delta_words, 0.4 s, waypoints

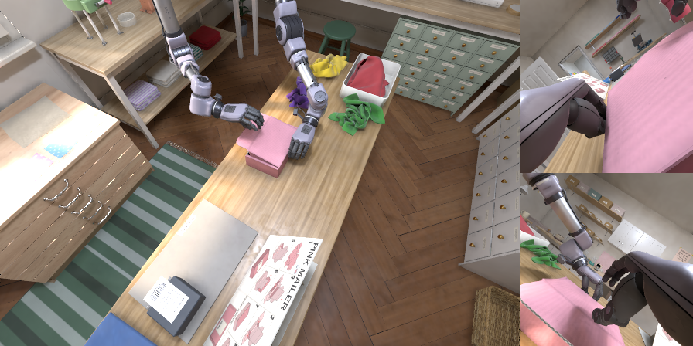R -34 712 632, 65 74 -16, 72 -67 -18, 51, tips 15 13 124, 23 79 125, 5 80 125, -14 80 122, -35 79 109. L 118 818 554, -26 85 -47, 40 53 74, 0, tips 15 -41 124, 21 -51 126, 5 -50 125, -11 -51 121, -29 -52 110. Base. Camera 1669, -2 87 50, 100 2 0

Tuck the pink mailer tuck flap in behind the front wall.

R left 67 down 3 away 24 tipnear 2 ccw 4 tipright 10 close 17t501513499i499491500m500492500r501489500l502490500 L right 0t500496499i500503499m500502499r500500500 B500500500
